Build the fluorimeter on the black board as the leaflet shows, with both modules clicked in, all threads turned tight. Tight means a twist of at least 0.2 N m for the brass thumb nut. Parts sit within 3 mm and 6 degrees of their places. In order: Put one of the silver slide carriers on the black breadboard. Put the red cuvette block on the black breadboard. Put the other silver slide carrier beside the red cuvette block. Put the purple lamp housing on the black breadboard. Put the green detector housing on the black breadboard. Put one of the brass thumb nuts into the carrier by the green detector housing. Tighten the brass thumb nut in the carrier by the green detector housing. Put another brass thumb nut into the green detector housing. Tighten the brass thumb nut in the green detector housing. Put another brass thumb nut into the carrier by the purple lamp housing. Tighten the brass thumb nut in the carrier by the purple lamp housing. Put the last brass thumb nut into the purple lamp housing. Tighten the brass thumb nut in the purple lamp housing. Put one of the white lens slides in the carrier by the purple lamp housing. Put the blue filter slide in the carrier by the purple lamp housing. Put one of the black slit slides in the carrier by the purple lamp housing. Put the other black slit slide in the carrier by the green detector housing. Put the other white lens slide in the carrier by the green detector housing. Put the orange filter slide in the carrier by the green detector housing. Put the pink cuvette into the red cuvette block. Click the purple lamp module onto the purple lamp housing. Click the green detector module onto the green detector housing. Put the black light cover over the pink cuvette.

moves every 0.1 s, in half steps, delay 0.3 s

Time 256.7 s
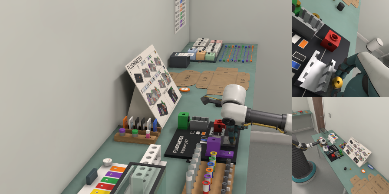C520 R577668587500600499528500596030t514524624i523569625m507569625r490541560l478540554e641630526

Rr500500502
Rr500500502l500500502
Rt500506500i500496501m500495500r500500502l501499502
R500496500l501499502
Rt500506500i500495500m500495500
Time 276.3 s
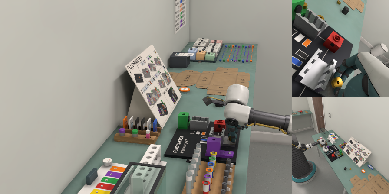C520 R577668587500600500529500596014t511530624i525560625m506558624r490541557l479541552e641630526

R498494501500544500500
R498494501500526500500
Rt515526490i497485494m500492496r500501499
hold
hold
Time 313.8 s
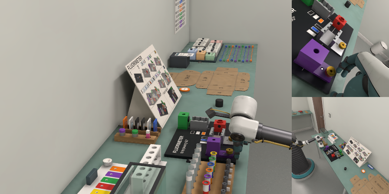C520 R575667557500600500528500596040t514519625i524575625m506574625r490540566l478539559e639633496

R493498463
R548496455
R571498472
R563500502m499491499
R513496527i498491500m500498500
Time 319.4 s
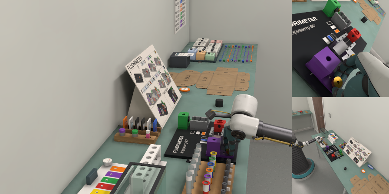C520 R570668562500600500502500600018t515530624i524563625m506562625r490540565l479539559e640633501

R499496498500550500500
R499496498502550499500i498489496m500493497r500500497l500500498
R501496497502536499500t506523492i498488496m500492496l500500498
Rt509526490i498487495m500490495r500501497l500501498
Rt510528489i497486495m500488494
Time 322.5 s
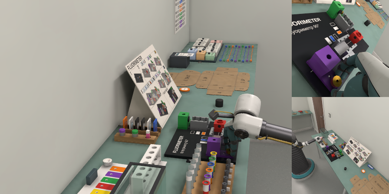C520 R570668561500600500495500600028t515525625i524568626m506568625r490540564l478540557e642634500

R500496500t500506500i500494500m500495500
R497498499t500502500i499499500m500495500
Rt500500499i499500499m500495500
Rm500495500
Rt502513497i499492498m500496498r500500499l500500499
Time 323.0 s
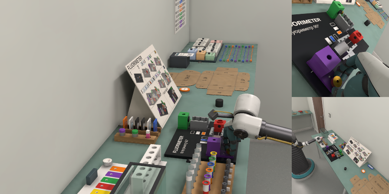C520 R570667561500600500495500600019t515529625i524564626m506563625r490540566l479539559e642633501

Rt503522494i499487497m500492496r500500497l500500498
R498496496500510500500t504531488i498484495m500488493l501500497
R499496498500528500500r500500497
R499496498500544500500i497484495r500500497l501501497
R499496498500552500500t506528489m499488494r500500497
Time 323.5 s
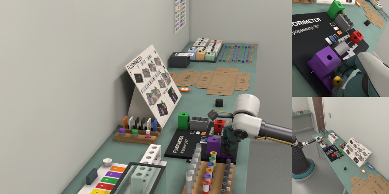C520 R570668561500600500495500600016t514531624i524563626m506560625r490540564l479539558e642633501

R499496498500546500500t508528489r500500497l500500498
Rt510528489m499487494r500500497l500500498
R501496497500510500500
Rt514528489m499486493r500501497l500501498
hold
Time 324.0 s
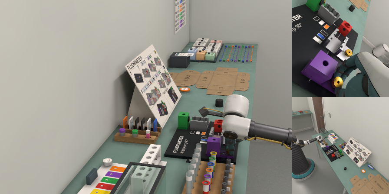C520 R569668561500600500527500596014t508532624i524561626m507561625r490540560l479539554e635630501

Rt515529489l500501499
hold
Rt516529488i497485494r499501499l500501499
R500496496
hold
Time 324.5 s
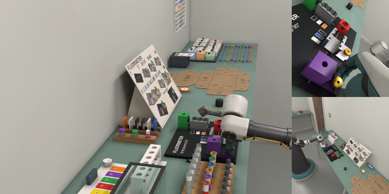C520 R569668561500600500529500596014t509532624i524561626m507561625r490541557l479541552e634629501

Rt515530488r500502499
hold
hold
R501496497500520500500
R501496497500540500500
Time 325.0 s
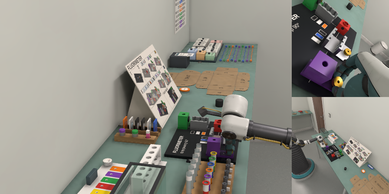C520 R569668561500600500529500596016t516531624i525561626m507562625r490543556l478542551e634629500

R501496497500554500500
R501496497502552499500
R501496497502536499500
R501496497500518500500t506529488i496484494
hold
hold
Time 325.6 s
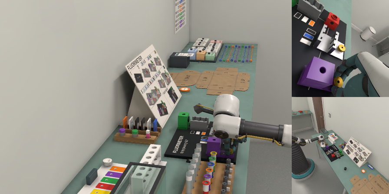C520 R569668561500600500554500584015t518531625i525562626m507561625r490543556l478542551e627625502

R504496498t503522492i498487495m499490495
R505496497t501508498i499496499m500496499
Rt500499500i500501500m500501500
R505496497500494500500t500497500i500503500m500503500
R504496498500468500500t500496500i500505500m500505500
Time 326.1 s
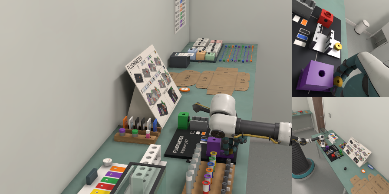C520 R569668561500600500560500580016t519531625i524563626m506561625r490543556l478542551e625623502

R504496498500438500500t498494500i499506500m500507500r500498504l500499504
R504498498500418500500t497496499i499503499m500505500l500499503
R504496498500416500500t497499499r500498507l501498505
R501496497503442501500t498501500i500499500r500499504l500500503
Rr500500504l500500503
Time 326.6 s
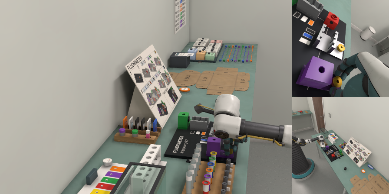C520 R570668561500600499545501589027t519526625i524568626m506566625r490543557l478541551e630627501

Rr500500502l500500503
R499498498500500500500t499500500r500500502l501500502
Rr500500502
Rt499505500i500494500m500496500r500499502l501499501
R501496497
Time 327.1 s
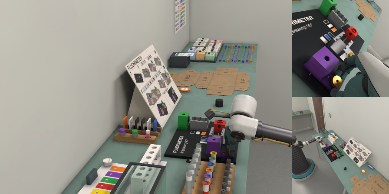C520 R570667561500600500507500600029t516525625i524569626m506569625r490541564l478540557e639632500

R499496498t500505500i500494500m500496500
R496496497t500505499i500499499m500496500
Rt500500499m500496500
Rm500495500
Rt501506499i499495499m500498499r500500499
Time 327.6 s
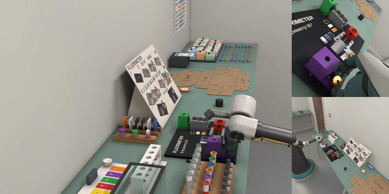C520 R570668561500600500507500600021t515529625i524565626m506565625r490540566l479539559e639632500

Rt502517496i499491498m500494497r500500497l500501498
R501496497500510500500t503523493i498489497m499491496l501500497
R501496497500528500500t502520493m499492496r500500497l501500497
R499496498500546500500r500500497l501500498
R502496499500554500500t503519494m500491496r500500497l500500498
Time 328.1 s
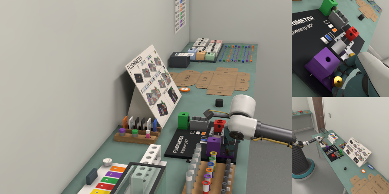C520 R569668561500600500507500600018t514530624i524564625m506562625r490540565l479539559e639632500

R502496499500544500500t505520494i499489497m500490496r500500497l500500498
R504496498500526500500t507522492i498488496m500488495r500500497l500500498
Rt508526490i498488496m500487494r500501497l500501498
Rt508527490i497487496m500486494l500501498
Rr500501498
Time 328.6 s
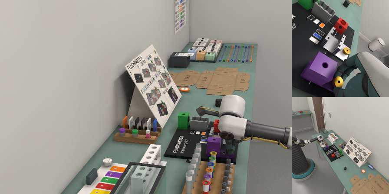C520 R569668561500600500537500593016t511532624i524562625m506563625r490540561l479539555e631628501

R504496498500504500500t509527490r500501499l500501499
R504496498500520500500
R504496498500538500500
R501496497500550500500t509527489r499501499l500501499
R503496496500552500500
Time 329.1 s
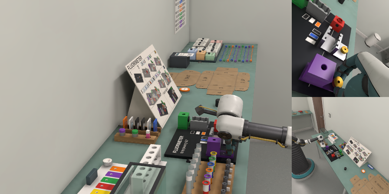C520 R569668561500600500542500591016t511532624i524562625m507563625r490541557l478541552e630627501

R504496498500536500500
Rt511527489r500502499
hold
hold
R505496497t506514496i499494498m499493497r500499500
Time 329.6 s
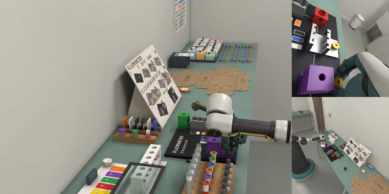C520 R569668561499600500569500573016t510532624i524562625m507563625r490542556l478542551e623621503

R507496496t499500500i500499500m500499500
Rt500498500i500502500m500502500
R505496497500494500500t500496500i499504500m500505500
R503498496500458500500t501495499i499506499m500507500r500499502l500499501
R501498497500416500500t503495500m500504500r500499504l501497503
R501498497500386500500t503498500m499502500l500499504
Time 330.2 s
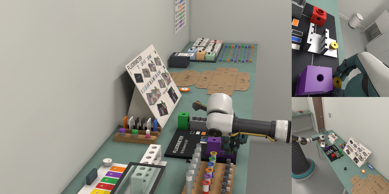C520 R570668561500600500569500572020t511529624i525564626m507563625r490542556l478542551e623621503

R502494499500384500500t503500500r500499506l500499503
R502494499503420501500t502501500l500501504
R501494497503462501500r500499504l501499504
Rr500500502l501499504
Rr500500502
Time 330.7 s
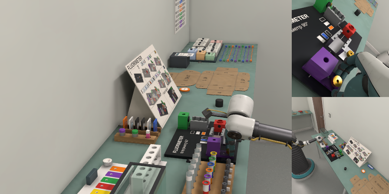C520 R570668561500600499507501600030t514524624i524569625m506569625r490540562l478540555e637631500

hold
hold
hold
R504498498
hold
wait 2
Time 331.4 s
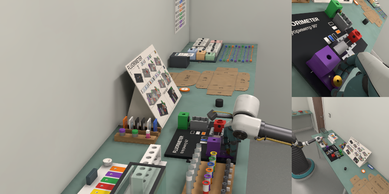C520 R570668561500600500498500600029t515525624i524569625m506569625r490540566l479539559e642633500

R499496498t500504500i500497500m500496500
hold
R497496499i500497500m500496500
Rt500503500i500497500m500496500
Ri500497500m500496500
R499496498t500498500i500496500m500496500
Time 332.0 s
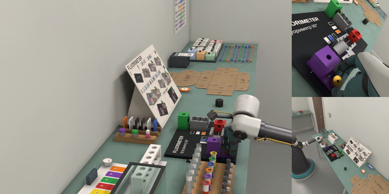C520 R570668561500600500498500600023t515528624i524567625m506565625r490540566l479539559e642633500

Rt501500500i500501500m500499500
R501496497500504500500t501511497i499496499m500496498r500500499l500500499
R501496497500520500500t502522493i498491497m500491495r500500497l500500497
R501496497500538500500t502520494l501500497
R499496498500550500500t502518494m499491496r500500497
R501496497500550500500r500500497l501501497
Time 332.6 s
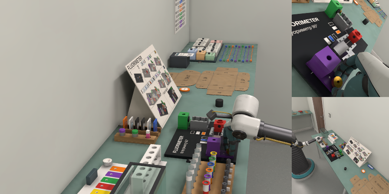C520 R570668561500600500499500600019t515529624i524565625m506562625r490540566l479539559e641633500

R501496497500534500500t505519494i499491498
R502496499500516500500t506521493i499490497m500490496r500500497l500500498
R500496500500504500500t507523491i498488496m500489495r500501497l500500498
Rt508525491l500500498
Rr500501498l500501498
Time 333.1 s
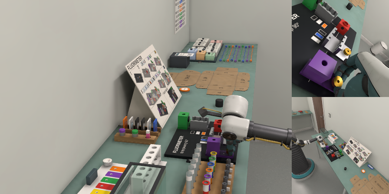C520 R570668561500600500531500595015t512532623i524564625m506560624r490540561l479540555e633629500

Ri498488496
R499496498500510500500
R499496498500530500500t509525490r499501499l500501499
R499496498500546500500
R499496498500554500500
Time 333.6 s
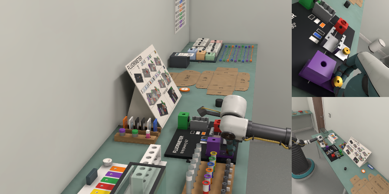C520 R570668561500600500533500595015t511532623i524563625m506560624r491541557l479540552e633629501

R500496500500544500500t512525491r500502499l500501500
R500494500500526500500
R498494501t514524491i497487495m500492497
hold
hold
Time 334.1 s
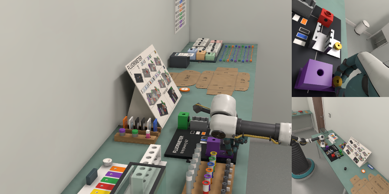C520 R570668561500600499561500579012t509534623i524563625m506558623r490543556l478542551e625623502

R499494503t507512497i499493498m499497499
R501494502t499500500i501500500m499500500
Rt500498500i501502500m500502500
R502496499501494502500t500497500i500504500m501504500
R502496499501464502500t503494500i500506500m501508500r500499502l500499501
R502496499500428500500t505494500i500503500m500510501r500498505l501498505
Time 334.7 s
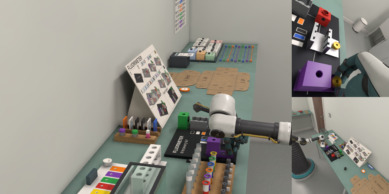C520 R570668561500600499563500578014t509532624i524564625m506557624r490543556l478542551e625623503

R503496496500404500500t506495501r500499504l500499503
R503496496500402500500t503498501r500497504l501498505
R503496496503434501500t501500501m500500501r500498504l501499504
R502496499503468501500i500500501
Rr500500502
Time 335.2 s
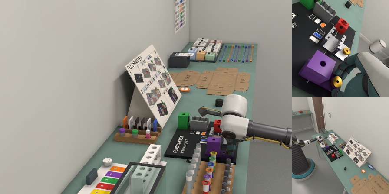C520 R570668561500600499523501597030t514524624i524569625m506569624r490542560l478540555e633629501

R499498498r500500502l500500501
Rl500500501
R501496497500500500500
Rt500506500i500493500m500495500r500501501
R501496497
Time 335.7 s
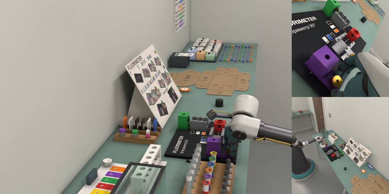C520 R570668561500600500502500600029t515525625i524569626m506568625r490540565l479539559e641633500

R499498498t500506500i500493500m500495500
R497498499t500506500i499499499m500495500
R496498497t500501500m500495500
Rt501503499i499497499m500499500
Rt502513496i499490498m500496498r500500499l500500499
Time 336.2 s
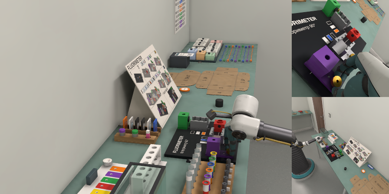C520 R570668561500600500502500600019t514529625i524565627m506563625r490540566l479539559e641633500

Rt503523492i499486496m500491495r500500497l500500497
R499496498500504500500t504531487i498482494m499487493l501500497
R499496498500520500500t504530488r500500497
R499496498500538500500r500500497l501501498
R499496498500550500500m500490495l500500498
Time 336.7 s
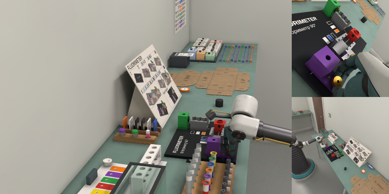C520 R570668561500600500502500600016t514531625i525563626m506561625r490540564l478539557e640633500

R499496498500550500500t506529488r500500497l500500498
R501496497500536500500l500500498
Rt510529488r500501497l500501498
hold
hold
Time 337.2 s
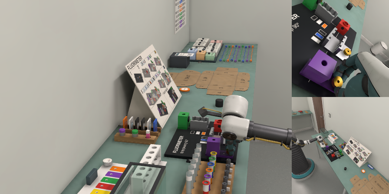C520 R570668561500600500532500595013t510533624i526562626m505560624r490540560l479540554e634629500

R500496500500520500500t512528489i495484494m500489495r499501498l500501498
R500496500500538500500
R500496500500552500500
R499496498500552500500
R500496500500536500500t514528488m500491496r500501500
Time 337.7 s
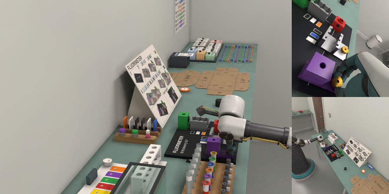C520 R570668561500600500542500591013t510533624i525562626m505560624r490542557l478541551e631628501

R500496500500518500500
Rt516527488i497482493m500493497
hold
hold
R498496501t509514496i498491497m500497499
